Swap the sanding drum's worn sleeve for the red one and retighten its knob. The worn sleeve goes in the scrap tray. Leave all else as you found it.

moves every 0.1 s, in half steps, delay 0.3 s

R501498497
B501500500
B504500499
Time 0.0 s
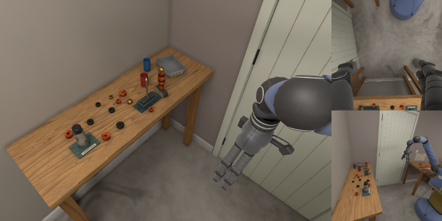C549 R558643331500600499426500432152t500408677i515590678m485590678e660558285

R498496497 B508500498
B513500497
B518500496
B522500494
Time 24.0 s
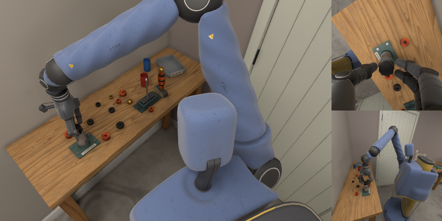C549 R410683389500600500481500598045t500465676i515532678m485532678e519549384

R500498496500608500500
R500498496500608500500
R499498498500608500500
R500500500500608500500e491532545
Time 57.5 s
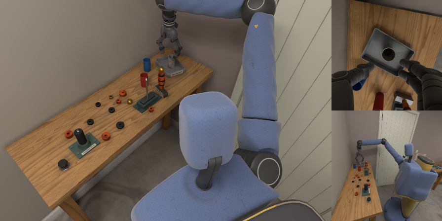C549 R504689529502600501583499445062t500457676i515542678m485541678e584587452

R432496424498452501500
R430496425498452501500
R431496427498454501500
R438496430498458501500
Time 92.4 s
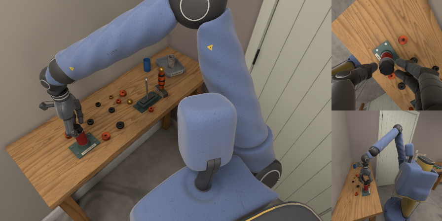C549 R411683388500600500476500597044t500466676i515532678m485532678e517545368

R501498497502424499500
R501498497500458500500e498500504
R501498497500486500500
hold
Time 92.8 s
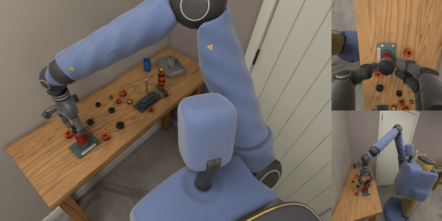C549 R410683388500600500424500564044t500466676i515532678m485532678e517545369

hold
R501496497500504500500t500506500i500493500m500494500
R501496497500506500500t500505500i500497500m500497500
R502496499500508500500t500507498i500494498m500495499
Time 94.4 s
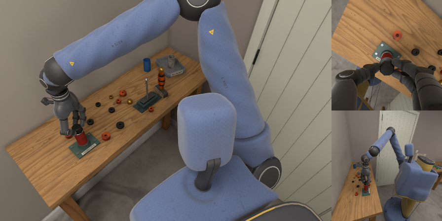C549 R410683388500600500527500596027t500473676i515522677m485523677e519552391

R501498497500610500500
R501498497500610500500
R501498497500610500500
R501498497500606500500e492532542
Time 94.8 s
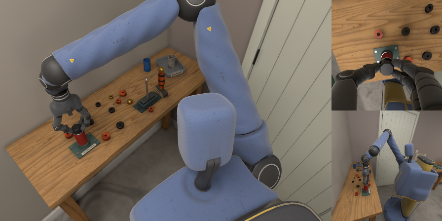C549 R410683389500600500588500548027t500473676i515521677m485523677e519558402

R501498497500598500500
R500498496500592500500e495518524
R500498496498594501500e496518521
R500498496500600500500
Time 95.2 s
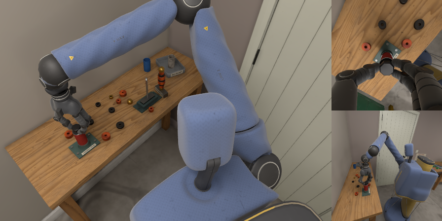C549 R411683389500600500596500473027t500473676i515521677m485523677e517565411

R500498496500604500500
R500498496500604500500e490534534
R500498496500604500500
R498498497500604500500
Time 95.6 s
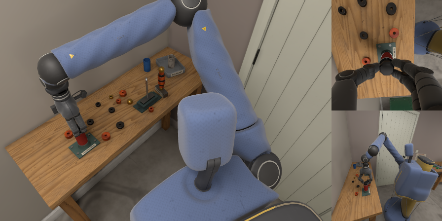C549 R411683389500600500556500417027t500473676i515521677m485523677e516569416

R498498497500606500500e488534528
R499498498500606500500
R498498497500604500500
R499498498500602500500e490530522
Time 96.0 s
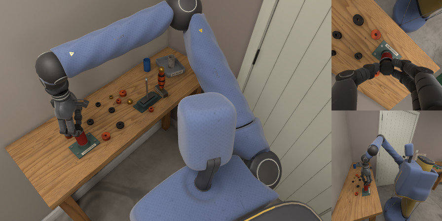C549 R411683388500600500485500401027t500473676i515521677m485523677e514576423

R499498498500602500500
R499498498500598500500
R499498498500594500500e494518510
R499498498500594500500e497506502
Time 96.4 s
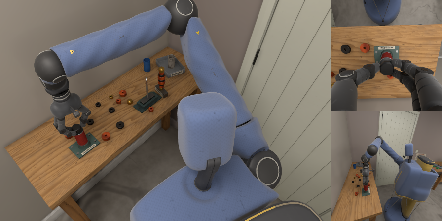C549 R411683388500600500421500438027t500473676i515521677m485523678e512583428

R499498498500594500500e498502501
R499498498500592500500e503488494
R499498498500584500500e510468478
R500498500500574500500e516452465
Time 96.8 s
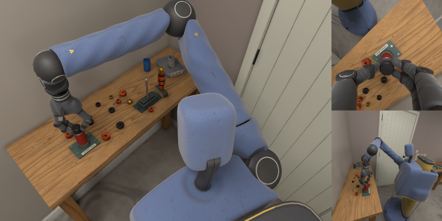C549 R411683388500600500400500502027t500473676i515521677m485523678e511586431

R500498500500550500500e513462471
hold
Rt500528488i500479492m500478491
hold
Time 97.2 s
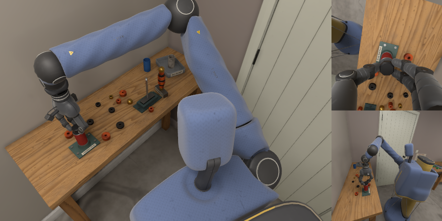C549 R411683388500600500417500556027t500473676i515521677m485523678e513581426

Rt500525490i500481493m500481493
R502498499500498500500t500511497i500492498m500492498
R502500499500494500500t500499500i500501500m500501500
R502500499500486500500t500498500i500502500m500502500
R502502499500478500500t500497500i500503500m500503500
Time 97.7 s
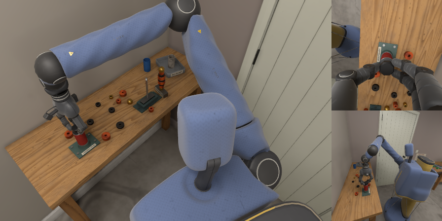C549 R411683388500600500420500560027t500473676i515521677m485523678e513578425

R501500497502450499500t500497500i500503500m500504500
R501500497502418499500t500494500i500509500m500509500e507474477
R501498497500400500500i500510500m500507500
R501498497500396500500t500498500i500506500e511468471
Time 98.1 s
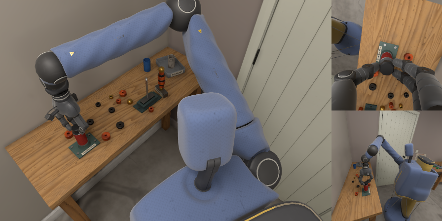C549 R411683388500600499413500550033t500469676i515524678m485525678e514578425

R499498498500396500500
R499498498501396502500
R499498498501394502500e509468467
R499496498502394499500
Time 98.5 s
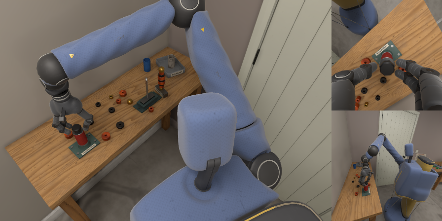C549 R411684388500600500402500481046t500465676i515533678m485533678e515572419

R501496497502392499500
R501498497500392500500e507470461
R500498500500392500500
R501498497500390500500
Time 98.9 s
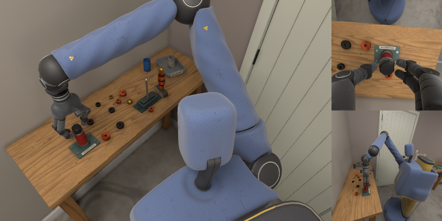C549 R411683388500600500442500418045t500465676i515533678m485533678e517565411

R500498496501390502500e504472456
R499498498501392502500
R501498497502392499500e502472448
R501498497502392499500
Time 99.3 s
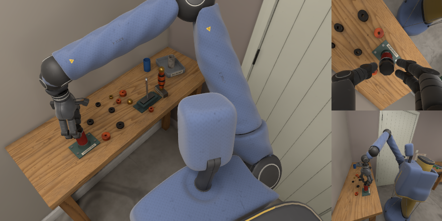C549 R411684388500600500518500402045t500465676i515533678m485533678e518558403

R499498498500392500500e500476449
R499498498500390500500
R502498499500386500500
R501498497500386500500e496482446
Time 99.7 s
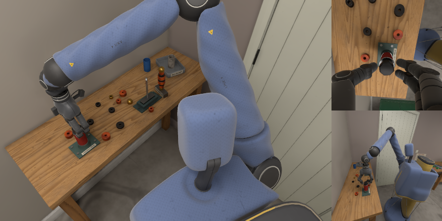C549 R411683388500600500582500443045t500465676i515533678m485533678e519552391

R501498497500386500500
R499496498501386502500
R499496498501386502500e490488443
R502498499500394500500e492494467
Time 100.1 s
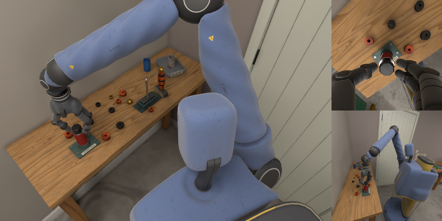C549 R411684388500600500599500510045t500465676i515533678m485533678e518548380

R501498497500404500500e496500489
R500500500500410500500e499504505
R500498500500412500500e498502504
R501496497500412500500e498502504
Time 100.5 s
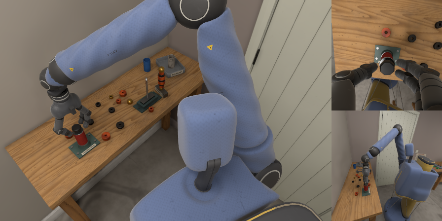C549 R411683388500600500554500584045t500465676i515533678m485533678e517545368

R501498497502412499500e499502505
R501498497502412499500e497502502
R499498498500414500500e499502505
R499498498500414500500e498502501
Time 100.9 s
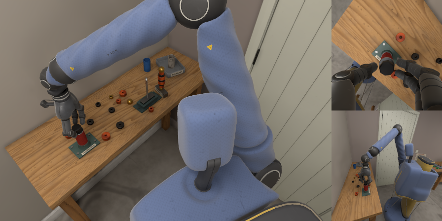C549 R411683388500600500493500600045t500465676i515533678m485533678e517545368

R502498499500412500500e499502505
R501498497502424499500
R501498497500458500500
hold
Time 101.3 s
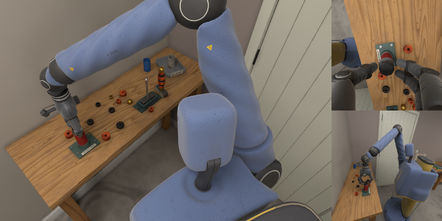C549 R411684388500600500435500576045t500465676i515533678m485533678e517545368

hold
hold
R501496497501502502500t500506500i500494500m500494500e502504515
R501496497503504501500t500511500i500489500m500488500e504504523
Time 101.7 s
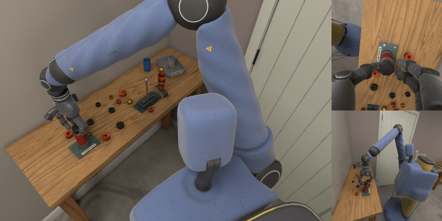C549 R411683388500600500417500556045t500465676i515533678m485533678e517545367

R502496499500508500500t500511500i500489500e503506528
R500498500500514500500t500502500i500499500m500499500e501508530
R499498498500528500500t500511495i500495497m500494497
R499498498500546500500t500522490i500487494m500485494
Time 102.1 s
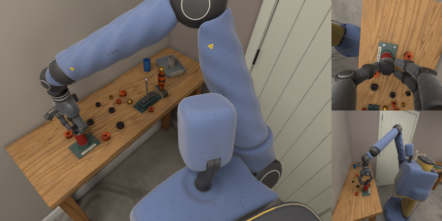C549 R411683388500600500419500558032t500471677i515526678m485526678e517545369

R499498498500574500500t500529487i500481493m500480492
R499498498500600500500t500527488
R498496501500612500500t500529487i500480493m500479492
R498496501500614500500t500529488m500479493
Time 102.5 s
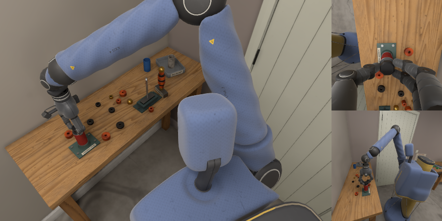C549 R411683388500600500436500577028t500474676i515524677m485524677e518546375

R500498500500612500500m500480493
R500498500501612502500
R500498500500612500500e498526552
R500498500498612501500
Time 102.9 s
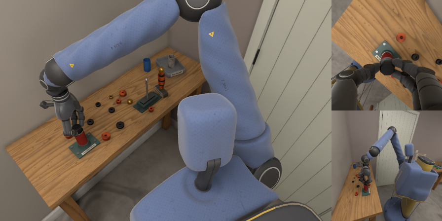C549 R411683388500600500509500600027t500474676i515523676m485523677e519550387

R502498499500610500500
R502498499500610500500
R502498499500610500500e493532548
R502498499500610500500
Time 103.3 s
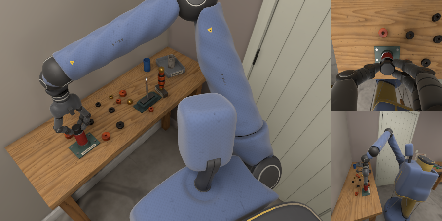C549 R410683388500600500577500563027t500474676i515523676m485523677e519556398

R503498498500610500500
R503498498498608501500e495534542
R503498498498604501500
R502498496500596500500e493518520
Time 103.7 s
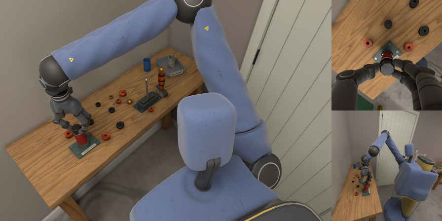C549 R410683388500600500599500489027t500474676i515523677m485523677e518562408

R502498496500590500500
R502498496500594500500e493524523
R502498496500600500500
R502498496500604500500
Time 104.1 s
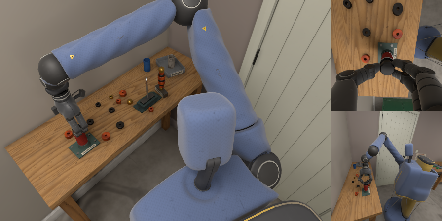C549 R410683389500600500567500426027t500474676i515523676m485523677e517568415

R500498496500604500500e489534532
R500498496500604500500
R500498496500604500500
R500498496500604500500e489532525
